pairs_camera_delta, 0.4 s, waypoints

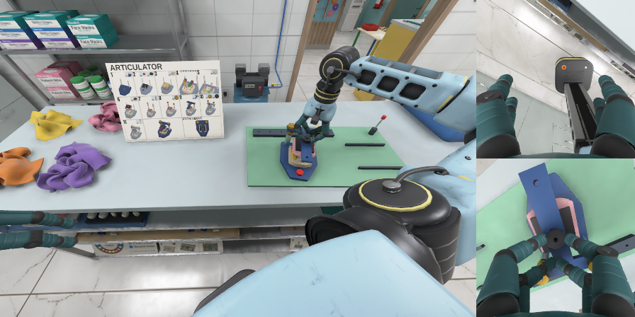R 238 -80 566, 0 64 77, -88 -37 31, 19, tips 19 -18 130, 19 18 131, -19 5 126, -19 -5 127. L -344 152 262, 0 65 76, 84 -42 35, 112, tips 19 66 131, 19 -66 131, -19 -66 131, -19 66 131. Base. Head -33 50. Camera 512, 0 -64 -76

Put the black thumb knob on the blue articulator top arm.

R: position x=+0 y=-1 z=-2 rotation rx=-0.3 ry=+0.9 rz=+0.9 grip=-7 thumb thumb_x=+0 thumb_y=-1 thumb_z=+0 index index_x=+0 index_y=+1 index_z=+0 middle middle_x=+0 middle_y=+1 middle_z=+0 ring ring_x=+0 ring_y=-1 ring_z=+0 | L: position x=+0 y=+0 z=+0 rotation rx=+0.1 ry=+0.1 rz=-0.1 | base forward=+0 left=+0 turn_left=+0.0
